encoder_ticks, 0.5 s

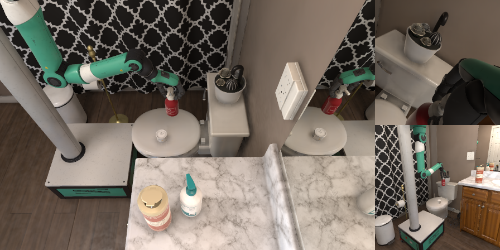R joints 5 -8 119 3 -74 -4, 543 -6 861, 1 0 -100, 100 0 1, 27, tips 22 34 153, 29 81 155, 6 83 154. Camera 627 -842 1806, 0 57 -82, 100 -1 -1
2101,1955,3406,2083,1206,2000,27,22,34,153,29,81,155,6,83,154

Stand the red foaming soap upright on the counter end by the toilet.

2256,2044,3476,2168,1031,1881,13,26,71,139,29,55,145,7,70,149
